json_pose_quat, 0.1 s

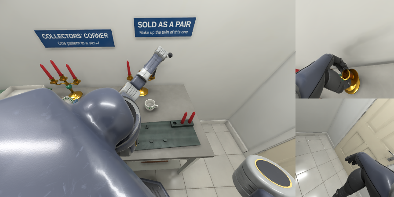R 398 -338 192, 0 0 -100, 100 0 0, 96, tips 15 -12 123, 21 106 124, 4 106 125, -13 107 122, -28 104 102. L 517 643 186, 0 0 -100, -9 -100 0, 22, tips 16 -28 124, 24 -67 125, 6 -64 125, -10 -43 56, -22 -42 51. Base. Head 55 46. Camera 80 68 664, 39 57 -72, 82 -57 0
{"right": {"position": [0.398, -0.338, 0.192], "rotation": [0.001, -0.707, -0.707, 0.001], "gripper": 0.096, "thumb": [0.015, -0.012, 0.123], "index": [0.021, 0.106, 0.124], "middle": [0.004, 0.106, 0.125], "ring": [-0.013, 0.107, 0.122], "little": [-0.028, 0.104, 0.102]}, "left": {"position": [0.517, 0.643, 0.186], "rotation": [0.002, -0.999, 0.043, 0.000], "gripper": 0.022, "thumb": [0.016, -0.028, 0.124], "index": [0.024, -0.067, 0.125], "middle": [0.006, -0.064, 0.125], "ring": [-0.010, -0.043, 0.056], "little": [-0.022, -0.042, 0.051]}, "base": [0.000, 0.000, 0.000], "head": [0.963, 0.804]}

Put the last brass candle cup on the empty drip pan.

{"right": {"rotation": [0.001, -0.707, -0.707, 0.000]}, "left": {"position": [0.517, 0.643, 0.185], "rotation": [0.001, -0.966, 0.258, 0.000], "gripper": 0.007, "thumb": [0.016, -0.039, 0.122], "index": [0.023, -0.061, 0.124], "middle": [0.006, -0.059, 0.123], "ring": [-0.011, -0.043, 0.056], "little": [-0.021, -0.042, 0.051]}}
